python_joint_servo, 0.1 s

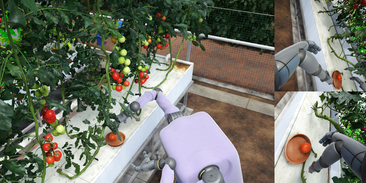R joints 14 90 20 134 -118 80 -159, 501 -428 155, 9 -46 -88, 97 25 -3, 77, tips 17 -6 105, 26 86 106, 7 86 106. L joints 87 19 -72 144 -158 94 -2, 460 -45 191, 30 -94 -16, -78 -34 52, 83, tips 17 11 104, 26 -92 107, 7 -92 107. Torso joints 121. Camera 752 1021 1412, -21 -80 -56, -96 26 -1
right.servo_j([0.249, 1.576, 0.346, 2.345, -2.058, 1.399, -2.781])
right.gripper.move(0.077)
right.move_thumb(0.017, -0.006, 0.105)
right.move_index(0.026, 0.086, 0.106)
right.move_middle(0.007, 0.086, 0.106)
left.servo_j([1.519, 0.339, -1.263, 2.513, -2.752, 1.639, -0.039])
left.gripper.move(0.083)
left.move_thumb(0.017, 0.011, 0.104)
left.move_index(0.026, -0.092, 0.107)
left.move_middle(0.007, -0.092, 0.107)
torso.move(0.121)

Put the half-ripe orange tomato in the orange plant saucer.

finish()
